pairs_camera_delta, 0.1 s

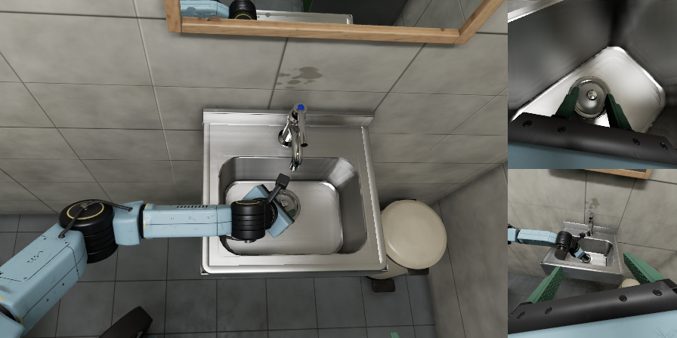R 151 271 624, -11 -72 68, 95 -27 -13, 110. L 70 85 1015, 39 -7 92, 64 74 -22, 48. Camera 1751, 10 -36 -93

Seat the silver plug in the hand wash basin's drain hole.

R: position x=+0 y=+0 z=+0 | L: position x=-6 y=-2 z=-33 grip=+6
